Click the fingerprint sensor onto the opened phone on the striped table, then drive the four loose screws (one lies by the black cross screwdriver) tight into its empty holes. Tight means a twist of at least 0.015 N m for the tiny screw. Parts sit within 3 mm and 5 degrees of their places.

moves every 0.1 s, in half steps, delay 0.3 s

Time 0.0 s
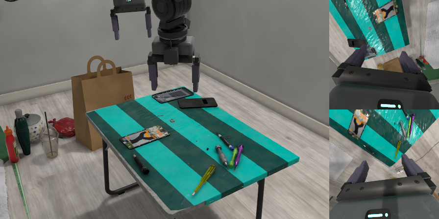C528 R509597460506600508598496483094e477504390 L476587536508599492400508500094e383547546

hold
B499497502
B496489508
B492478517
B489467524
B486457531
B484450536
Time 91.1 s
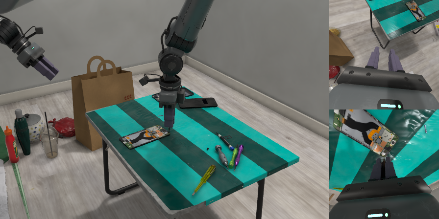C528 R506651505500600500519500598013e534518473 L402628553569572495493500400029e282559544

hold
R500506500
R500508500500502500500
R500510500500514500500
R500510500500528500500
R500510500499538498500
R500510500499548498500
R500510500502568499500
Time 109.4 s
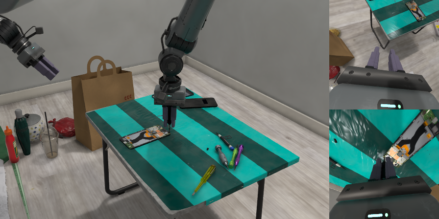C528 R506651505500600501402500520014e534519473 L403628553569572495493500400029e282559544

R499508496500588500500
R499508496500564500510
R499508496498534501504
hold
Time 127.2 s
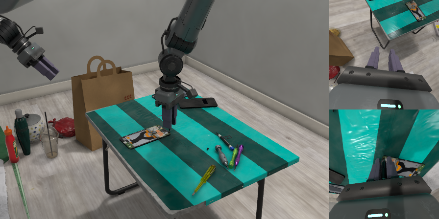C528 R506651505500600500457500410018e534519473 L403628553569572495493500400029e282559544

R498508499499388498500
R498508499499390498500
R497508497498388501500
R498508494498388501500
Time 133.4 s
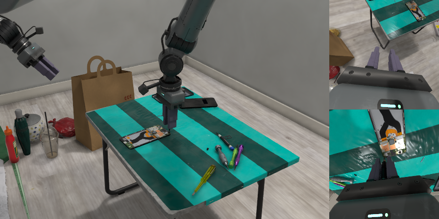C528 R506651505500600500444500583018e534519472 L403628553569572495493500400029e282559544

R498508499500388500500
R498508499500388500500
R497508497500388500500
R497508497500388500500
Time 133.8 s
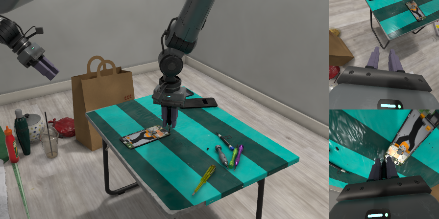C528 R506651505500600500401500515018e534519472 L403628553569572495493500400029e282559544

R499508496500388500500
R499508496500388500500
R497508497499388498500
R497508497499388498500
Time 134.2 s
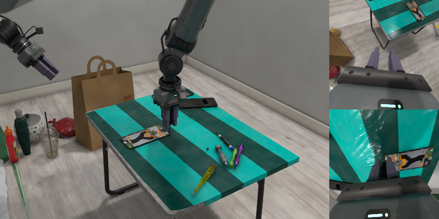C528 R506651505500600501424500435018e534519473 L403628553569572495493500400029e282559544

R497508497498388501500
R497508497498388501500
R498508499500390500500
R498508499500390500500
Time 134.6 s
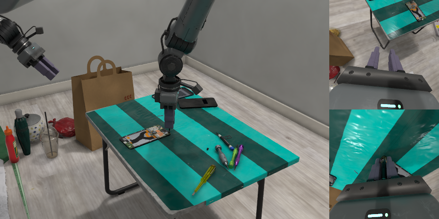C528 R506651505500600500498500400018e534519473 L403628553569572495493500400029e282559544

R497508497500388500500
R497508497500388500500
R499508496500388500500
R499508496498388501500
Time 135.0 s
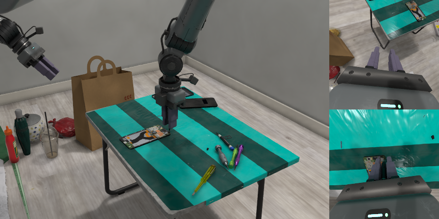C528 R506651505500600500574500432018e534519473 L403628553569572495493500400029e282559544

R499508496498388501500
R497508497500388500500
R497508497500388500500
R497508497500402500500
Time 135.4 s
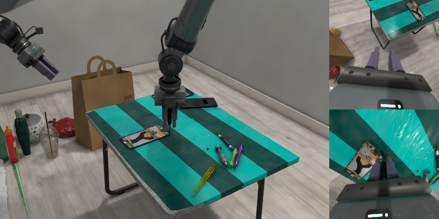C528 R506651505500600500599500511018e534519473 L403628553569572495493500400029e282559544

R498508499500424500500
R499508498498452501500
R498508499498478501500
R498508499
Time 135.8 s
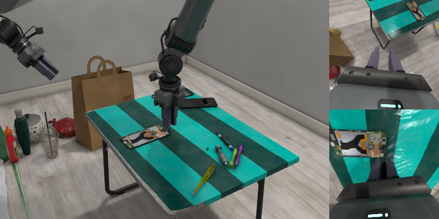C528 R506651505500600500561499579018e534519473 L403628553569572495493500400029e282559544

hold
hold
hold
R497508497500500500482
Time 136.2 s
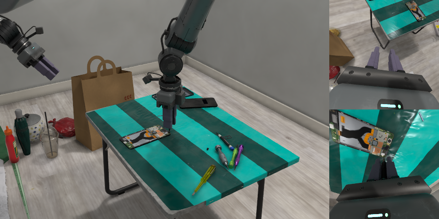C528 R506651505500600500542500591018e534519473 L403628553569572495493500400029e282559544

hold
hold
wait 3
R498508499500514500500
R498510499500536500500
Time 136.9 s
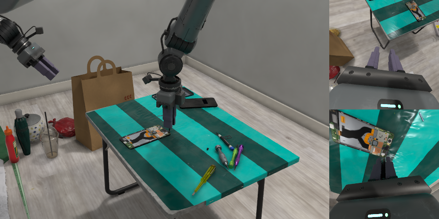C528 R506651505500600500542500591014e534519473 L403628553569572495493500400029e282559544

R498512499500564500500
R497516497501590502500
R497518497500606500500
R497522497500612500500
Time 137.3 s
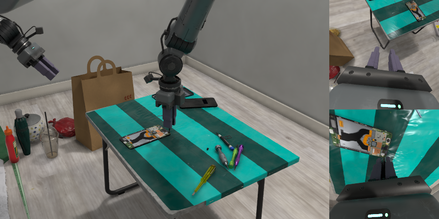C528 R506651505500600500553500585013e534519473 L403628553569572495493500400029e282559544

R497524497500612500500
R497528497500612500500
R497528497499612498500
R497528497499612498500
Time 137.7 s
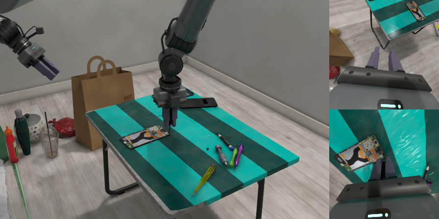C528 R506651505500600500597500526013e534519473 L403628553569572495493500400029e282559544

R497528497499612498500
R497528497500612500500
R497528497500614500500
R497528497499614498500
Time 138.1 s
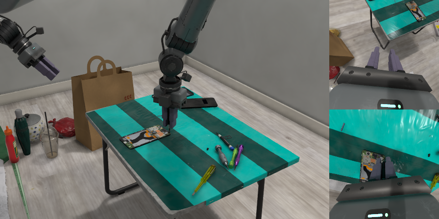C528 R506651505500600500583500445013e534519472 L403628553569572495493500400029e282559544

R496528495499612498500
R496528495500612500500
R497528497500612500500
R495528497499612498500
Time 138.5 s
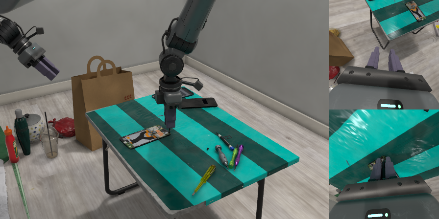C528 R506651505500600500513500401013e534520472 L403628553570572495493500400029e282559544

R495528497499612498500
R497528497500614500500
R497528497500614500500
R495528497500612500500
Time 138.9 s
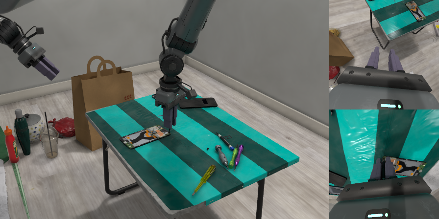C528 R506651505500600500435500424013e534520472 L403628553569572495493500400029e282559544

R495528497499612498500
R495528497499612498500
R497528497502612499500
R497528497502614499500
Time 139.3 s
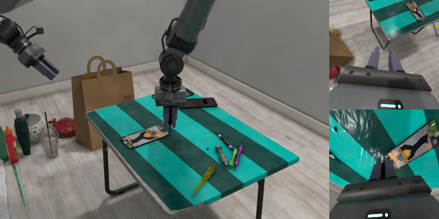C528 R506651505500600500400500499013e534520472 L403628553569572495493500400029e282559544

R497526497500600500500
R497526497499576498500
R497526497499550498500
hold
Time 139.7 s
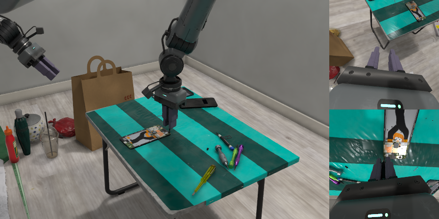C528 R506651505499600500433500574013e534520472 L403628553569572495493500400029e282559544

R497522497502506499500
R497512497
R497502497
R497494497
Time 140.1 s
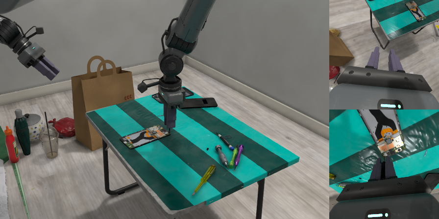C528 R506651505500600499466500594013e534520472 L403628553569572495493500400029e282559544

R498488499
R502492499
hold
hold
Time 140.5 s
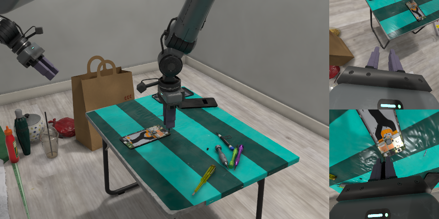C528 R505651505500600500467500594013e534518473 L402628553569572495493500400029e282559544

hold
hold
hold
hold
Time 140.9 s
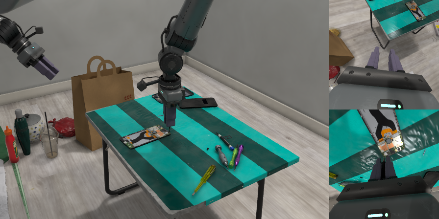C528 R506650505500600500467500594013e534517473 L402628553569572495493500400029e282559544

R500500500
hold
R500498500500494500500
R501496502500484500500
R499494504500464500500
R495494506500442500500
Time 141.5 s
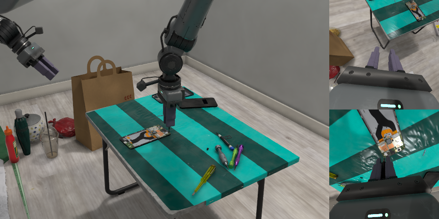C528 R505650505500600500466500594013e534517473 L402628553569572495493500400029e282559544

R494498508500422500500
R493500511500406500500
R493500511500398500500
R495500510500398500500
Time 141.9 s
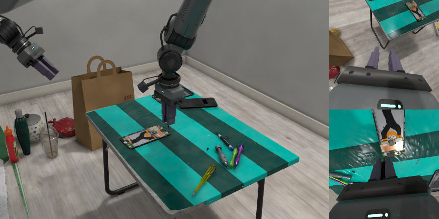C528 R505648506500600500436500577013e534516473 L402628553569572495493500400029e282559544

R495500510500398500500
R494498508500396500500
R493500511500396500500
R493500511500396500500
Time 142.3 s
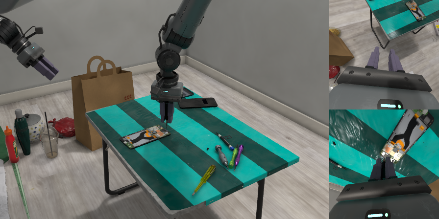C528 R503648508500600500401500511013e534518473 L402628553569572495493500400029e282559544

R493500511500396500500
R495500510500396500500
R495500510502396499500
R494500508502396499500
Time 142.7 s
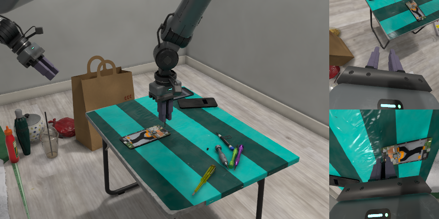C528 R502648510500600500423500436013e534521473 L402628553569572495493500400029e282559544

R492500509500396500500
R493498511500396500500
R493498511500396500500
R494500508500398500500
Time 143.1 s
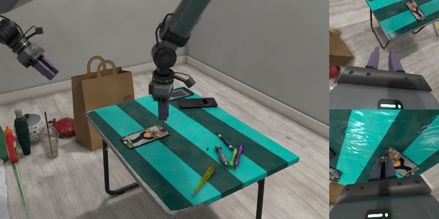C528 R501648512500600500492500400013e533523473 L402628553569572495493500400029e282559544

R495500510500396500500e500504508
R495500510500396500500
R493498512500396500500
R492500509500396500500
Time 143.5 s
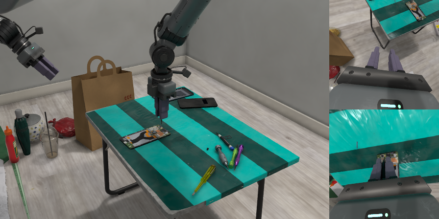C528 R499648514500600500566500425013e533525473 L402628553569572495493500400029e282559544

R493500511500396500500
R494500508500398500500
R494500508501404502500
R495502510501412502500
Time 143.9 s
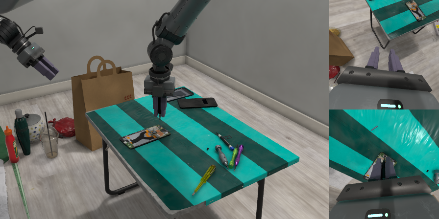C528 R498648517500600500600500495013e533526474 L402628553569572495493500400029e282559544

R496506507500432500500
R497508503500454500500
R498508501500476500500
R500506500500492500500
